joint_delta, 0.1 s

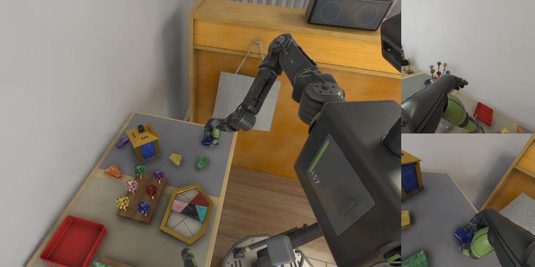R joints 81 95 -128 138 11 -76 145, 292 -430 19, 28 7 -96, 32 -95 2, 22, tips 15 21 125, 15 72 126, 7 44 74, -10 41 66, -21 39 59. L joints 42 38 -17 142 34 -87 92, 462 135 345, 49 -68 -55, -87 -44 -24, 96, tips 15 12 123, 21 -106 124, 4 -106 125, -13 -107 122, -28 -104 102. Torso joints 457. Base. Camera 414 240 755, -9 -69 -72, -99 10 3

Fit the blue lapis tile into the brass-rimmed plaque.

R500501501501501500498484t500503499i500496499m500500500r500500500l500500500 B500500500
